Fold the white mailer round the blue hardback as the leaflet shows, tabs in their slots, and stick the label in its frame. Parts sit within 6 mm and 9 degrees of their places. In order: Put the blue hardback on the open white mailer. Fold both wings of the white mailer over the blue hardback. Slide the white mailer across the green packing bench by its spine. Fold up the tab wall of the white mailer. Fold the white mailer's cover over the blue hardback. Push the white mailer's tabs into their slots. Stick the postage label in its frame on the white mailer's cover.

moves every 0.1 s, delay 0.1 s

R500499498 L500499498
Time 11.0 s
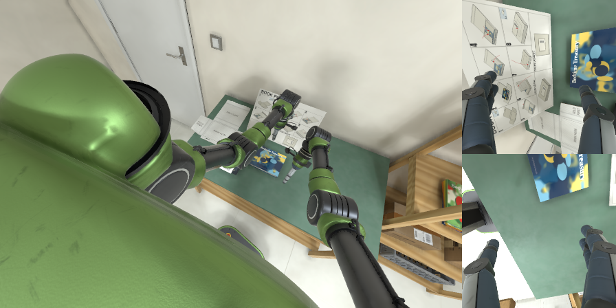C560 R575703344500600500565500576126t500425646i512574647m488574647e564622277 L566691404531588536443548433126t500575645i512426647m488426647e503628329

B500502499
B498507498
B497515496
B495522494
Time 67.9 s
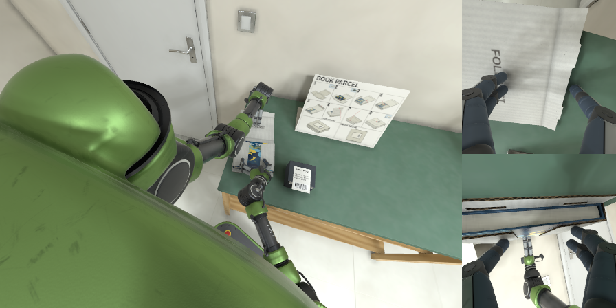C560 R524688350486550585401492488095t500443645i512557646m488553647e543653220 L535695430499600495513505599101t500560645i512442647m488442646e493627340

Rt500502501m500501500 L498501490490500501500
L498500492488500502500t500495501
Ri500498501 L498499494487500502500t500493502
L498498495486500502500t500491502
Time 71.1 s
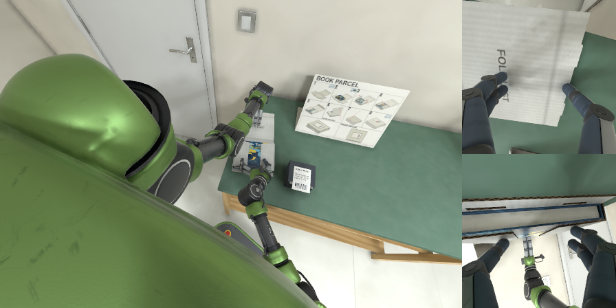C560 R524688350486550586401492488096t500443645i512557646m488555647e543653220 L535694428499600492513508599090t500549647i512442647m488442646e493626341

L499498493486500502500t500505499
L499498494488500502500t500503499
L499498495t500501500
L499498495
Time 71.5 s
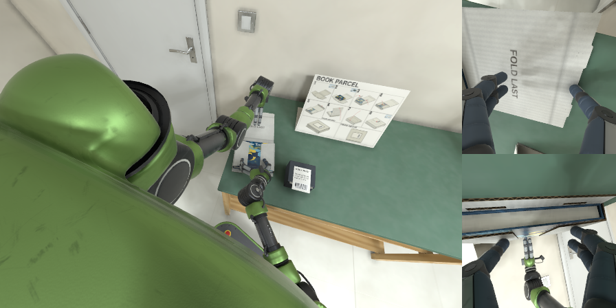C560 R524688350486550585401492488096t500443645i512557646m488555647e543653220 L535692426497598478513522597101t500560645i512442647m488442646e495621346

L499498494
L499499495499500500500
Lt500494502
Lt500493502
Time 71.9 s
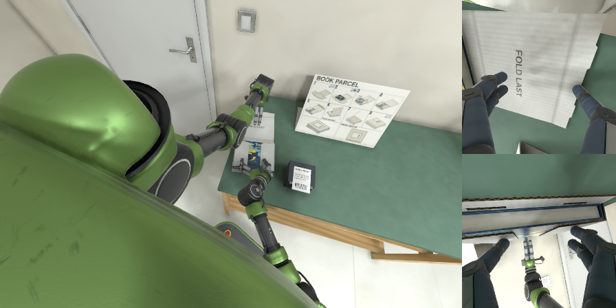C560 R524688350486550585401492488096t500443645i512557646m488555647e543653220 L534691425497597476513524596105t500564644i512442647m488442646e495621346

Lt500491502
Lt500490502
L500502499t500489502
L500500503501501500500t500488502
L501499507504501500500t500488502
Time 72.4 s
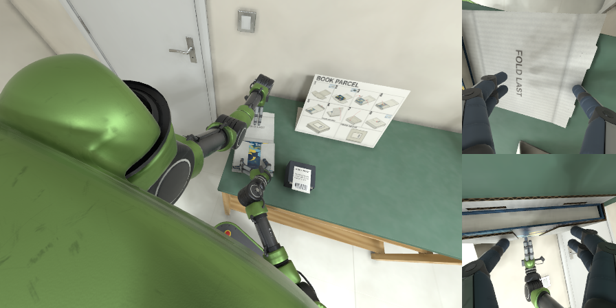C560 R524688350486550585401492488096t500443645i512557646m488555647e543653219 L535691425497597476513524596104t500563645i512442647m488442646e495621345

L501497511507500499500t500489501
L502497512510500499500
L502500513512500498500t500498500
L502504511512500498500t500505499
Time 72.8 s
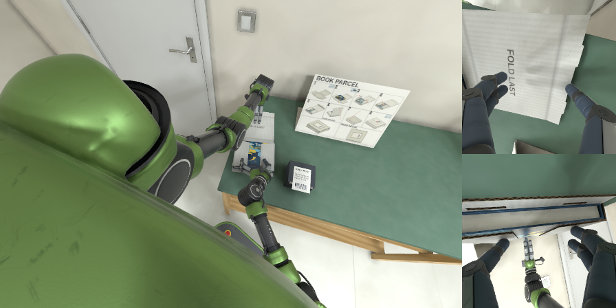C560 R524688350486550585401492488096t500443645i512557646m488555647e543653220 L535690429498599485513515598093t500552646i512442647m488442646e494622344

L501505508508500499500t500507499
hold
L500502502502500500500
hold
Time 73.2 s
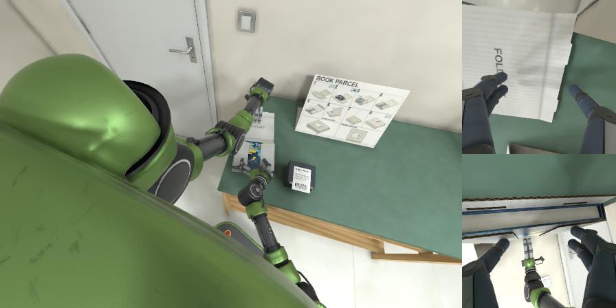C560 R524688350486550585401492488096t500443645i512557646m488555647e543653220 L535691431499600494513506599099t500558645i512442647m488442646e494625342

hold
hold
hold
L499505499t500504500i500497500m500497500
L499509498i500496500
